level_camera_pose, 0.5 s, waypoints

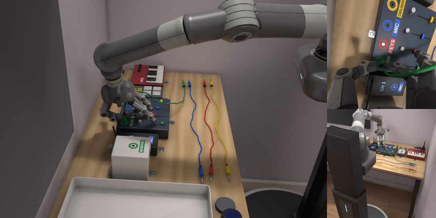R -111 699 1034, 15 96 23, 97 -18 13, 8, tips 0 -19 156, 30 95 176, 0 13 159, -30 99 175. Base. Camera 1564, 2 54 84, 100 -4 0
R472675509515596523597482513008t500500500i500500500m500500500r500500500 B500500500

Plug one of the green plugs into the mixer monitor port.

R474676509516596523597481513000t500523487i500499500m500467476
